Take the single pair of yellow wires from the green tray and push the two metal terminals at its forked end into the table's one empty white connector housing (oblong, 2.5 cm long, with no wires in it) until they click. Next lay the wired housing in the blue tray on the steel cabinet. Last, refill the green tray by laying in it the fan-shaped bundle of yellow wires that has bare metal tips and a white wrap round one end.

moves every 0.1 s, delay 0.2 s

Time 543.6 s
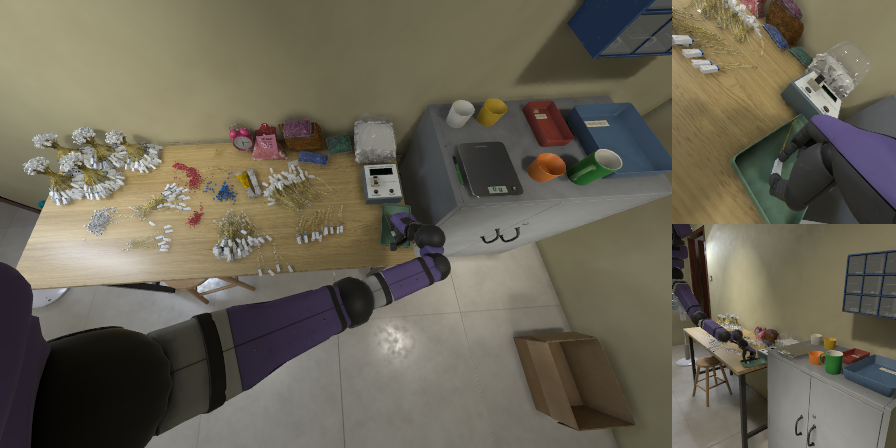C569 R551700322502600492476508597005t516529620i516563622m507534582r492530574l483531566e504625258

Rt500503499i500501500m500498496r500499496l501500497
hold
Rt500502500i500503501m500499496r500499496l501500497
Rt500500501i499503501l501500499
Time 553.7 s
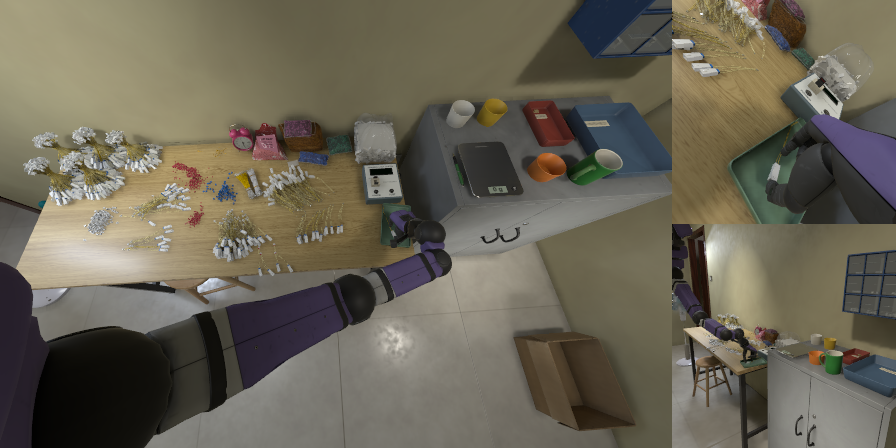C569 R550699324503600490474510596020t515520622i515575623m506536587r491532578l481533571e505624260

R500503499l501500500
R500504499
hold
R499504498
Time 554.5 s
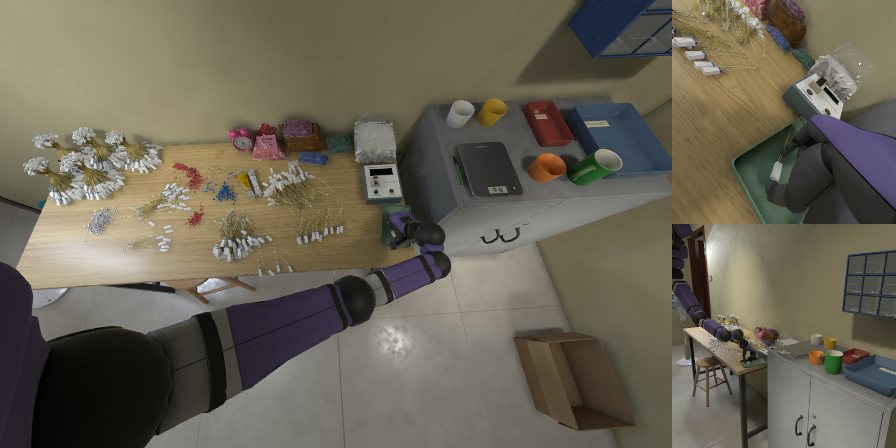C569 R550700323502600492474509596020t515520622i515575623m506536587r491532578l482532570e505624259

hold
Rt500502500
R499504498i500497500
hold
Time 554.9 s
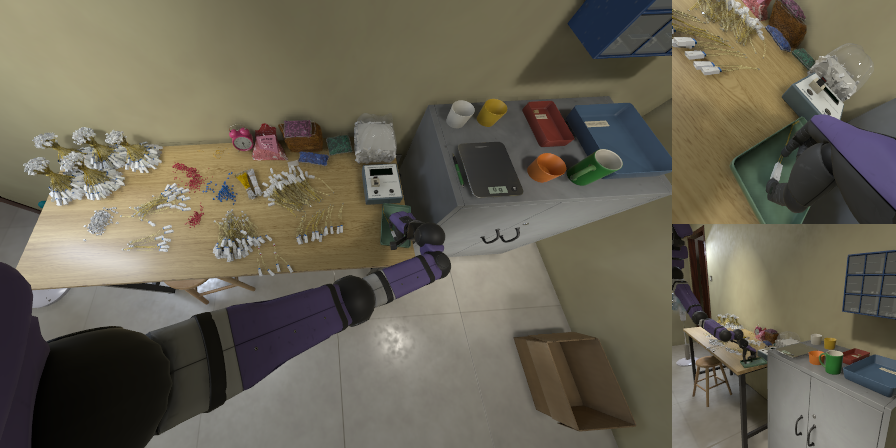C569 R550700323502600492474509596018t515522622i514573622m506536587r491532578l482532570e505624259

Ri500497500
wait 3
Ri501497500
Rt500501499
Rt500502499
hold
hold
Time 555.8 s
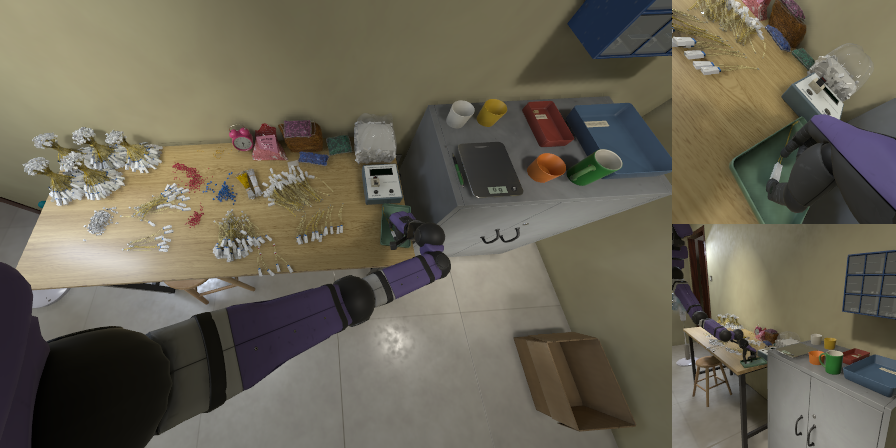C569 R550700323503600492474509596017t515522622i515573623m506536587r491532578l482532570e504624259

Rt499501500i500497500
Rt500501500i500500501
Rt501508498i501493499m500500498r500499498l501500499
Rt501518495i502483497m500498496r500499496l501499496
Rt502521493i503478495m500498496l502499496
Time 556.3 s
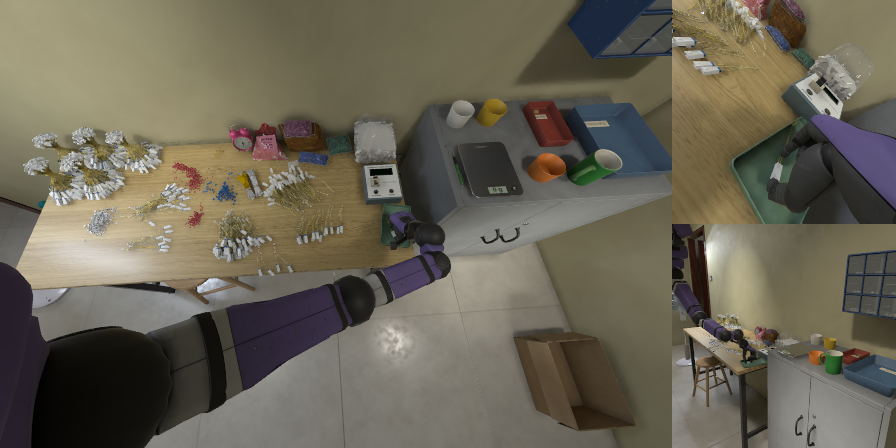C569 R550700323503600492474509596017t515523622i515573623m506536587r491532578l482532570e504624259

Rt502518495i502486497m500498496r500499496l502499496
Rt501512497i501491498m500498496r500499496l502500496
Ri501493498m500498496r500499496l501499496
Rt501510497i501495499m500499496r500499496l501499496
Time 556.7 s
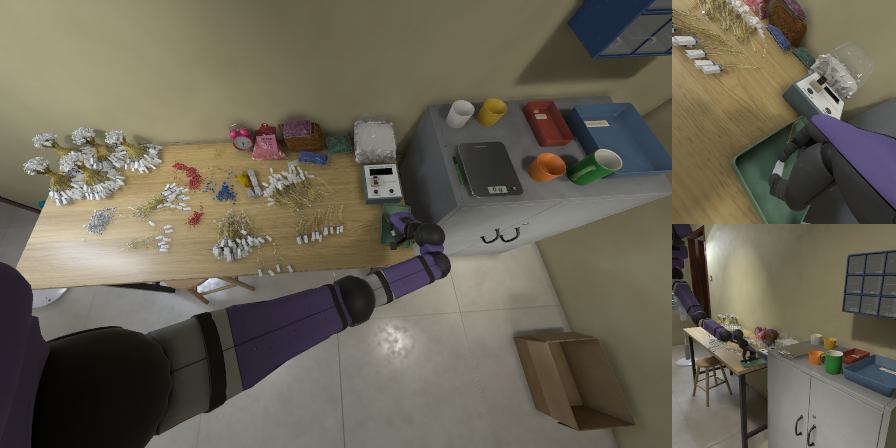C569 R550700323503600491474509596005t516529621i516563622m506534582r491530574l483531565e504625259

Rt500507498i500498500m500499496r500499496l500499496
Rt500506499i500499500m500499496r500499496
Rt500504499i500501500m500499496r500499496
Rt500502500i500504501m500500497r500500496l500501500
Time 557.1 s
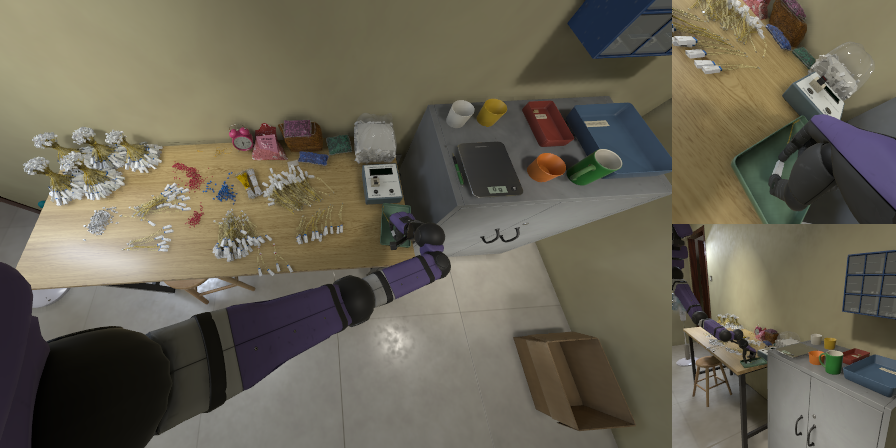C569 R550700323503600491474509596005t515528621i516564622m507532577r491529570l483530560e504625259

R499501500t500501500i499505501m500501500r500501498l500501502
R499500500t500501500i499504500r500501500
R500500500t500501500i500501500m500500501r500500501l500500501
Rt500499500i500499500m500499500r500499500l500499499
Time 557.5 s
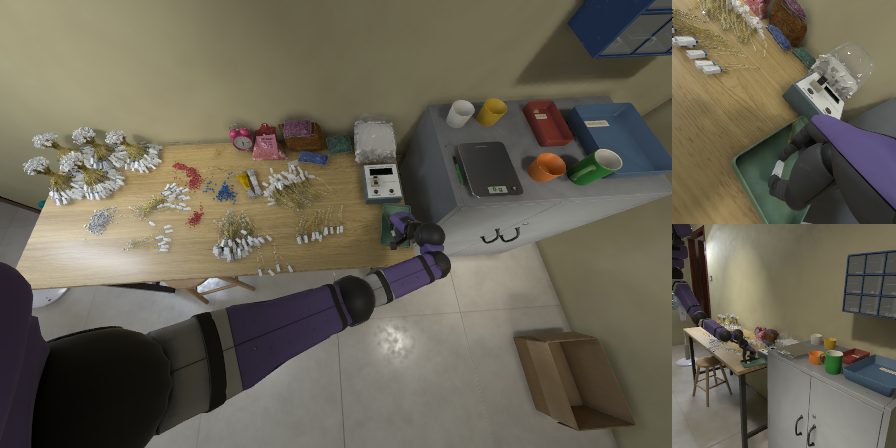C569 R550700322503600491474510596007t515527621i516566623m507532575r492529568l483531559e504624259

Rt500498500i500501500
Rt500497500i500502500
Rt500496500i500504500
Rt500492500i500512500m500501503r500501503l500500502
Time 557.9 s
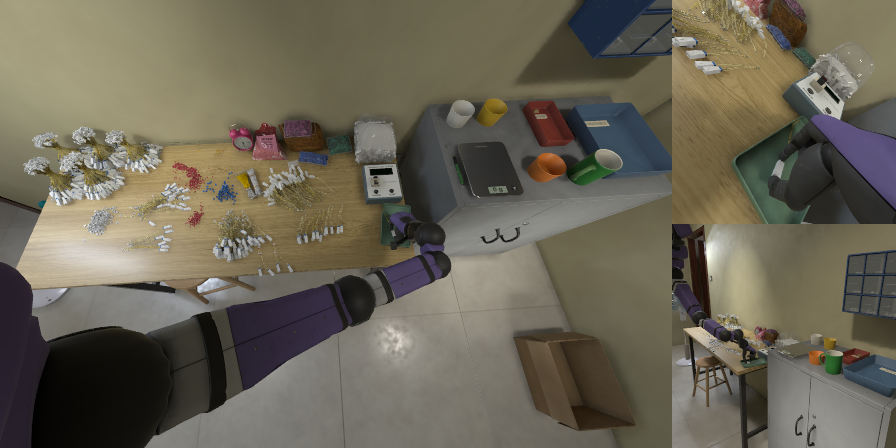C569 R550700322502600491474510596008t515526622i516566623m507532575r492528568l483530559e505624259

Rt500493500i499515500r500502506l500501508
Ri499516500m500503506r500502508l500502510
Ri499512500m500503508r500501503l500501504
Ri499509499m499503508r500501503l500501502
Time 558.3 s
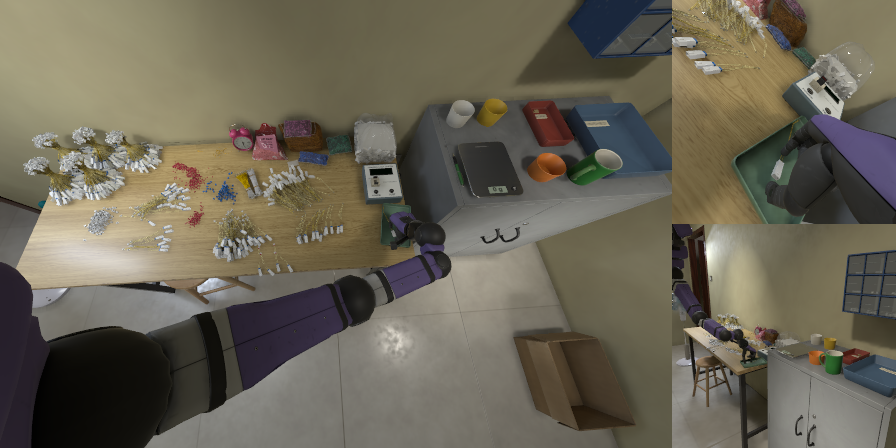C569 R550700322502600491474510596022t515518622i516577623m507533578r492530573l483530563e505624259

Rr500501502l500501502
Ri500502500m500501502l500501504
R499498500i500499500
R499495500i500498500
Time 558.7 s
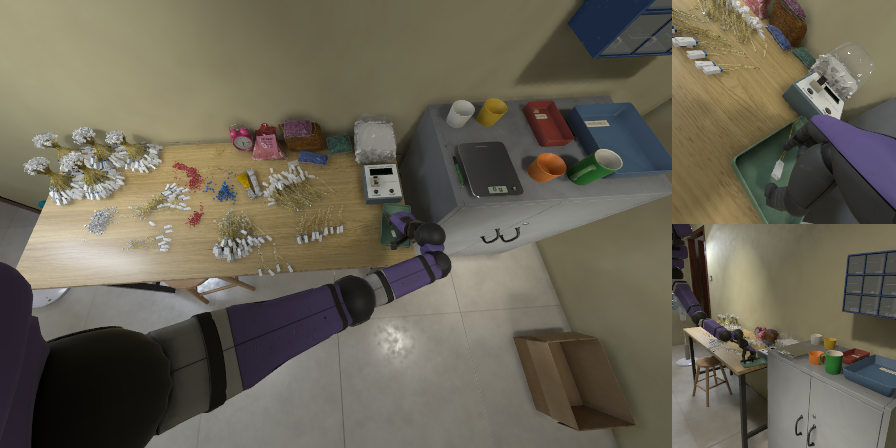C569 R550700322502600491474510596029t515517622i515586623m506536586r492531577l482532568e505624259

R500493500i500496500
R502493500i500494500
R502495500
Ri500497500
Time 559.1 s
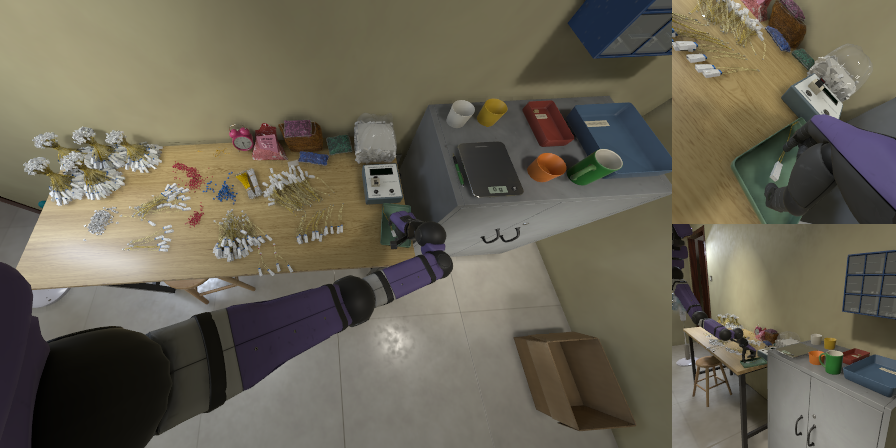C569 R550698322502600491474510596028t515517622i515583623m506536586r492531578l482532570e504624259

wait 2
Rt500499500
R504500501
R510501502
R515502503
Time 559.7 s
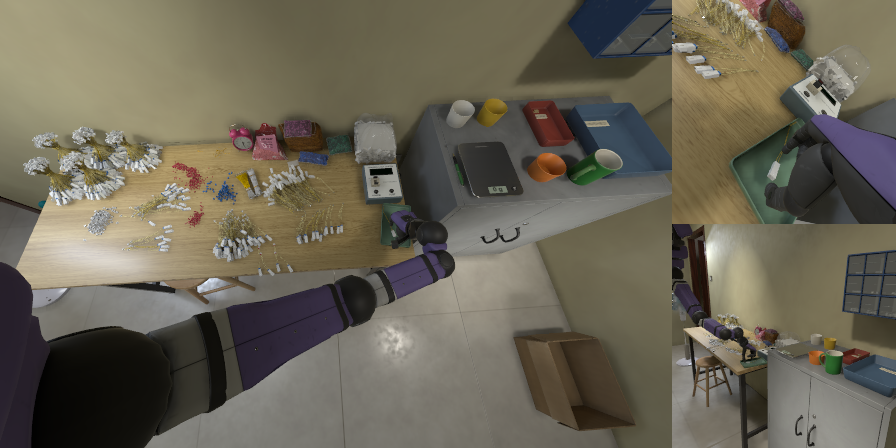C569 R550697322502600490474510596026t515517622i515579623m507536586r492531578l482532570e505624259

R515504503
R510506502
R504506501
R500505500
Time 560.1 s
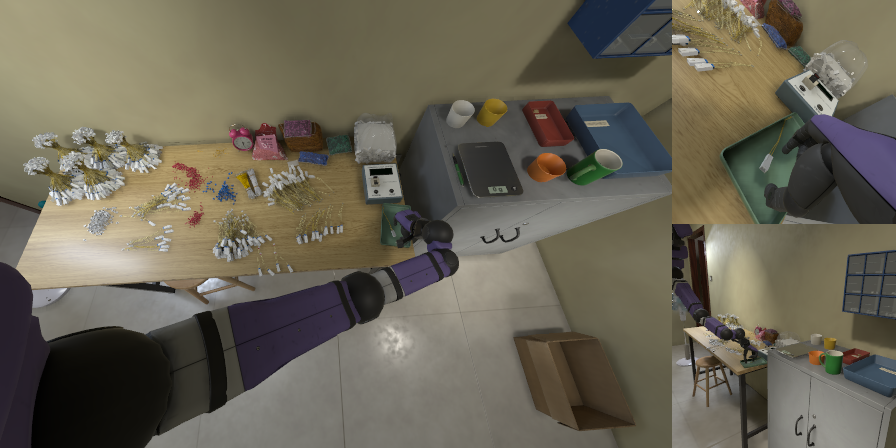C569 R555698323502600490474510596027t515516622i515579623m507536586r492531578l482532570e509619261

hold
R500501500
hold
hold
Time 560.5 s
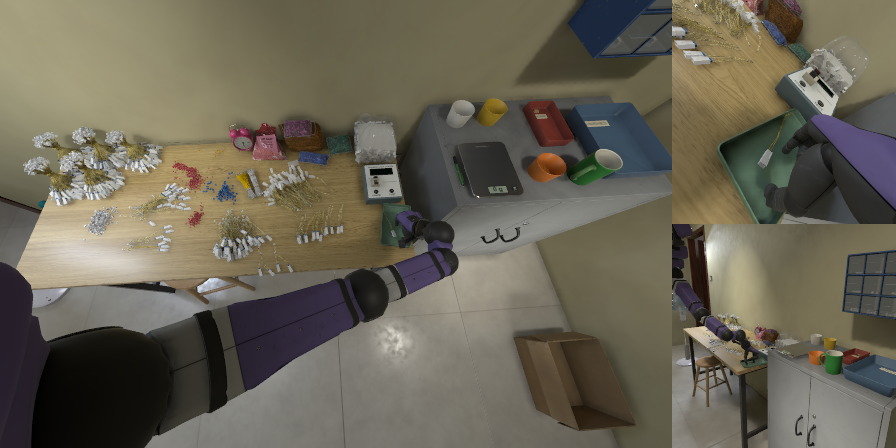C569 R556700323502600490474510596027t515516622i515579623m507536586r492531578l482532570e510618261

R500500497
R500500493
R500500487
R500500483
R499500481
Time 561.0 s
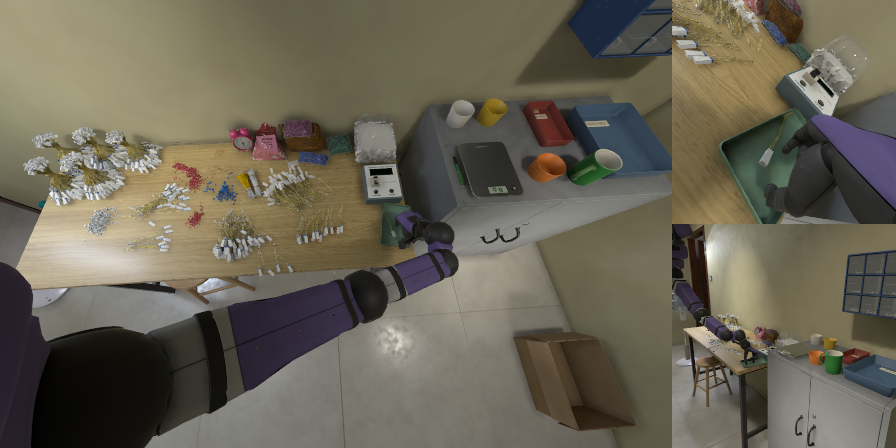C569 R556700322503600490474510596027t515516622i515579623m507536586r492531578l482532570e510619261

R499501481
R499501485
R500499489
R500494495
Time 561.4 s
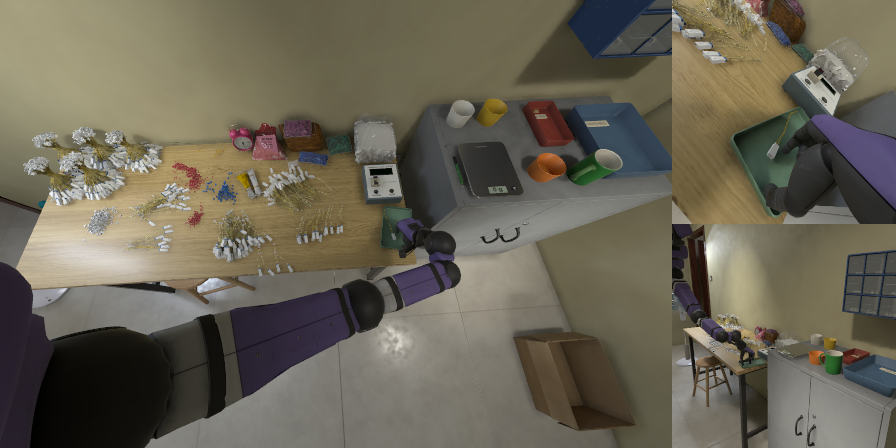C569 R556700315503600491474510596026t515516622i515579623m507536586r492531578l482532570e508622256

R500490498
R500491500
hold
hold
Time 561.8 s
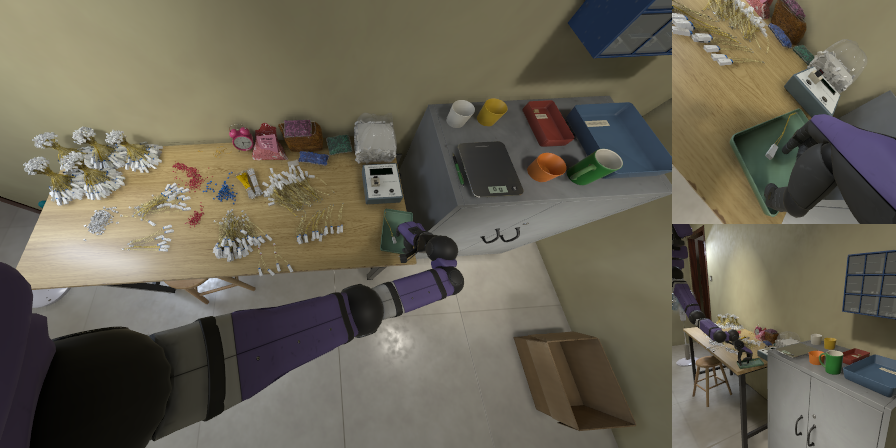C569 R556698313503600491474510596026t515516622i515579623m507536586r492531578l482532570e508623254

hold
hold
R499497498502506501500t500507500i500494500
R496493496504512501500t500510500
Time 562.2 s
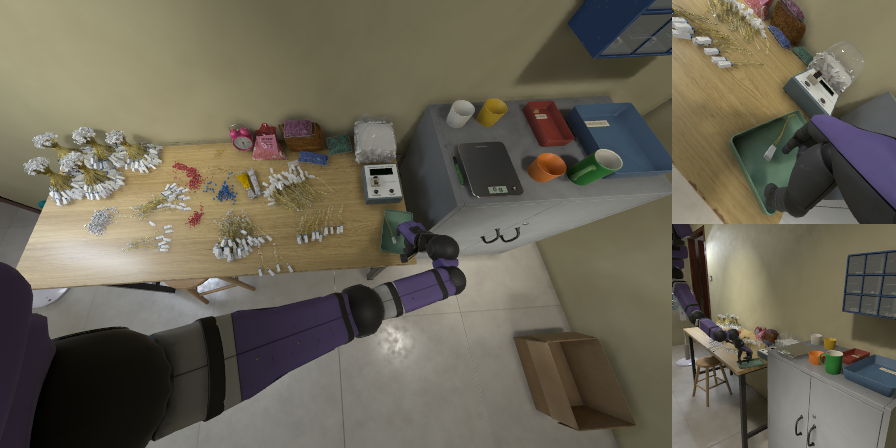C569 R556697312502600491474510596026t515516622i515579623m507536586r492531578l482532570e508623254

R494491493505516502500i500494500
R494492494505516502500t500502500
R497494497504517502500t500501500i500497500
R498498498503517501500t500501500
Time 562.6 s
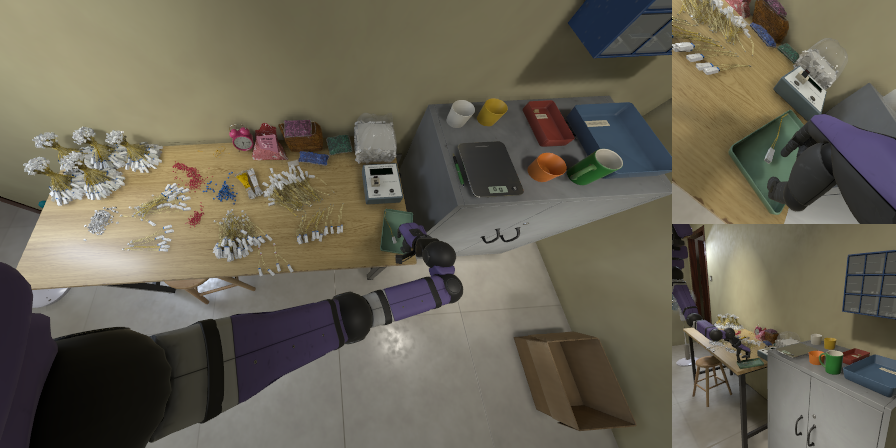C569 R554694311499600495490504599014t515525622i515573623m507536586r492531578l482532570e503628251

R499500499502518501500i500498500
R499500498502518501500t500499500
R499500499502519501500t500504499i500497500
R498500499502518501500t500501500i500499500
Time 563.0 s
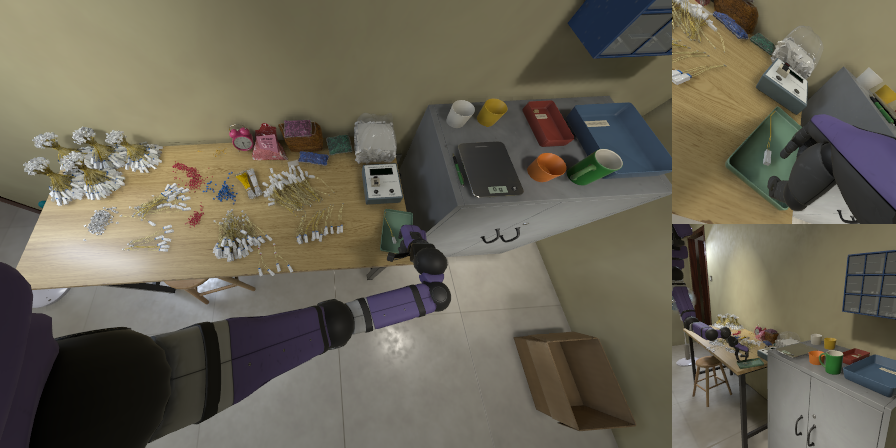C569 R553693310497600500514501599013t515526622i515570623m507536586r492531578l482532570e494634248

R498501499502518501500t500504499i500497499
R499500499502518500500t501510497i501490498m500499496r500499496l501500498
R498501499502519500500t500501500i500499500m499500500r499500500l500500501
R498500499502519500500t501505499i501496500m500499498r500499498l500500499
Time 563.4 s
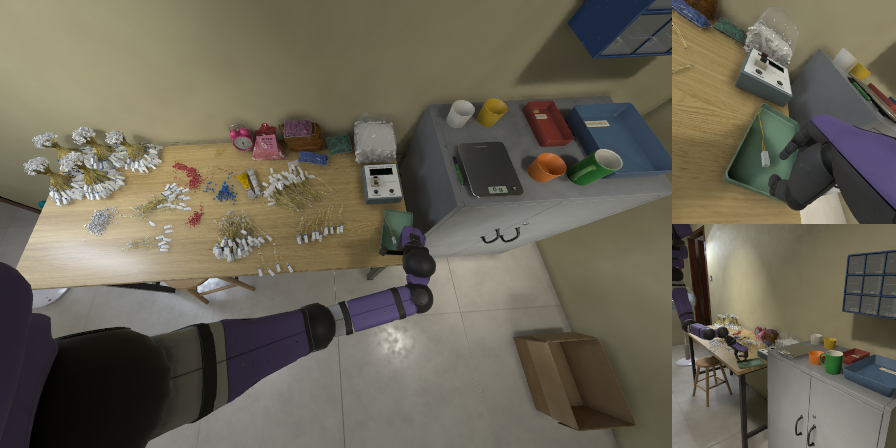C569 R553693310496600503539499592008t515529621i515567622m507536586r492531578l482532570e484640246

R498500499502518501500t501509497i502491498m500498496r500499496l501499497
R499500499502518501500t499494502i499505501m500501502r500500501l500501502
R499500499502518500500l500501502
R498500499502518500500t499490503
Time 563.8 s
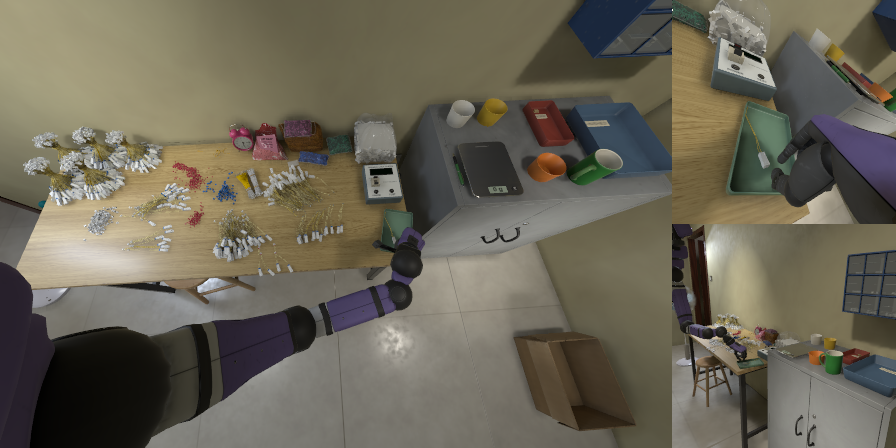C569 R552693310496600507561497579000t516537619i517558621m506534582r492530575l482531567e473644244

R498500499502518500500l500500502
R498500499502519501500
R498500499502519501500l500500501
R498500499502518500500
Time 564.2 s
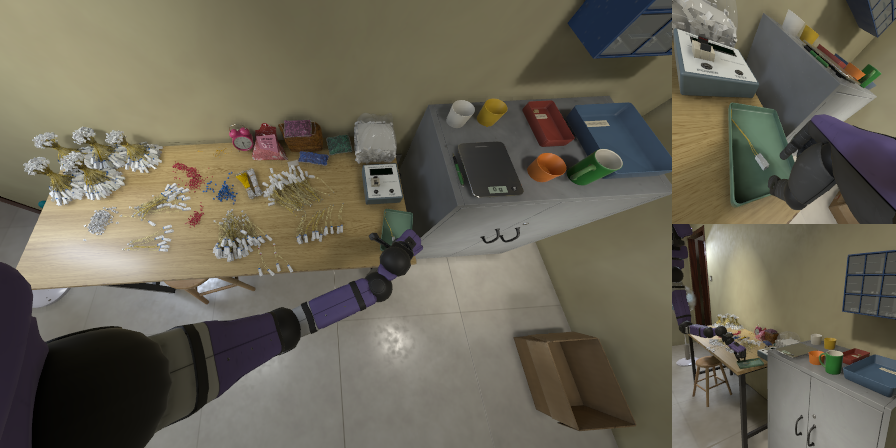C569 R552693309497599511579496561011t515527622i515569623m506537587r491531579l482532570e464646243

R499500499501518500500
R498500499501518501500
R498500500502518501500
R498500500502517500500
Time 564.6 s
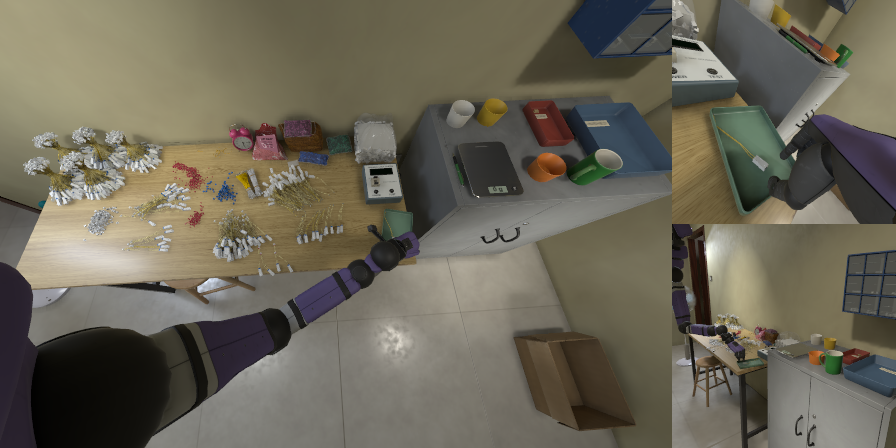C569 R551693309499599514592496539012t515526622i515569623m506537587r491531579l482532570e458647243

R499501499501512500500
hold
hold
hold
